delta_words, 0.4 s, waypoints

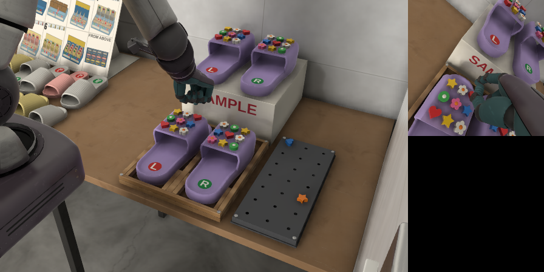R -40 543 831, -6 99 -11, 49 12 86, 0, tips 33 78 94, 29 110 121, 6 40 64, -10 38 58, -22 38 54. Base. Camera 656, 0 59 80, 100 0 0

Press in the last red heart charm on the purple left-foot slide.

R right 32 up 70 near 82 tipaway 4 cw 9 tipright 3t500500500i499499500m500500500r500500500l500500500 B500500500
